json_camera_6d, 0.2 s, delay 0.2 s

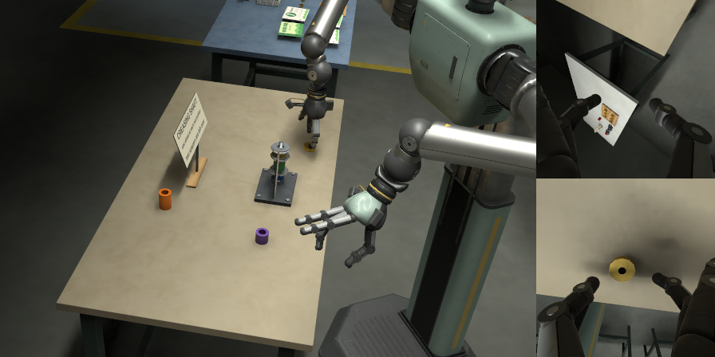R 142 -140 2203, -7 81 59, -11 -59 80, 70, tips 0 -45 145, 23 100 131, 0 43 146, -23 101 130. L 145 157 1434, -57 80 18, 80 48 36, 64, tips 0 41 144, 23 -102 129, 0 -41 147, -23 -102 129. Base. Camera 2065, 7 -81 -58
{"right": {"position": [0.142, -0.140, 2.203], "rotation": [-0.992, 0.011, -0.126, -0.108, -0.591, 0.799], "gripper": 0.070, "thumb": [0.000, -0.045, 0.145], "index": [0.023, 0.100, 0.131], "middle": [0.000, 0.043, 0.146], "ring": [-0.023, 0.101, 0.130]}, "left": {"position": [0.145, 0.157, 1.434], "rotation": [-0.201, -0.348, 0.916, 0.798, 0.484, 0.359], "gripper": 0.064, "thumb": [0.000, 0.041, 0.144], "index": [0.023, -0.102, 0.129], "middle": [0.000, -0.041, 0.147], "ring": [-0.023, -0.102, 0.129]}, "base": [0.000, 0.000, 0.000]}

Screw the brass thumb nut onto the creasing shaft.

{"right": {"position": [0.142, -0.139, 2.201], "rotation": [-0.992, 0.012, -0.126, -0.108, -0.591, 0.799], "gripper": 0.071, "thumb": [0.000, -0.045, 0.145], "index": [0.023, 0.103, 0.129], "middle": [0.000, 0.044, 0.146], "ring": [-0.023, 0.103, 0.129]}, "left": {"position": [0.145, 0.157, 1.435], "rotation": [-0.201, -0.349, 0.915, 0.798, 0.484, 0.359], "gripper": 0.064, "thumb": [0.000, 0.041, 0.144], "index": [0.023, -0.102, 0.130], "middle": [0.000, -0.040, 0.147], "ring": [-0.023, -0.102, 0.130]}, "base": [0.000, 0.000, 0.000]}
